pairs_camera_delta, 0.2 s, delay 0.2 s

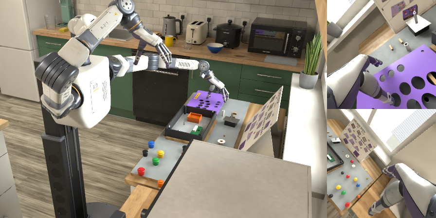R -43 -170 1174, -3 89 45, 100 5 -3, 96, tips 15 -12 123, 21 106 124, 4 106 125, -13 107 122, -28 104 102. L 330 -65 1985, -2 89 45, -95 -16 28, 96, tips 15 10 124, 24 -102 126, 7 -104 125, -10 -40 66, -21 -39 59. Camera 897, 2 -89 -45

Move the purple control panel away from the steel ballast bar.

R: position x=+0 y=+0 z=+0 | L: position x=+1 y=+16 z=+8 rotation rx=+0.1 ry=+0.0 rz=+0.0 thumb thumb_x=+0 thumb_y=-1 thumb_z=+0 index index_x=+0 index_y=-2 index_z=+0 middle middle_x=+0 middle_y=+1 middle_z=+0 ring ring_x=+0 ring_y=+0 ring_z=+0 little little_x=+0 little_y=+0 little_z=+0
